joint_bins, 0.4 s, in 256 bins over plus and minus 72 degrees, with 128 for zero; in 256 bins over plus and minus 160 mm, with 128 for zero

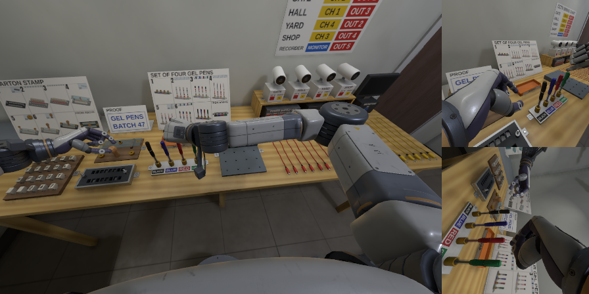R joints 83 24 -91 117 25 -53 21, 527 96 197, 71 7 -70, 12 97 22, 0, tips 21 44 80, 18 47 124, 6 44 74, -10 40 66, -23 39 59. L joints 104 81 -124 91 -8 40 129, 534 353 173, 3 -73 -68, -92 24 -30, 10, tips 15 -29 124, 15 -64 125, 7 -44 74, -10 -40 66, -21 -39 60. Torso joints 648. Base. Head -7 49. Camera 128 -10 577, 66 -8 -75, -12 -99 0

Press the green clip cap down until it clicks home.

132 135 129 120 161 145 124 0 128 128 128 128 128 128 128 128 128 128 128 128 128 128 128 126 127 128 128 130 128 125 27 128 128 128 128 128 128 128 128 128 128 128 128 128 128 128 133 128 128 128 128 128
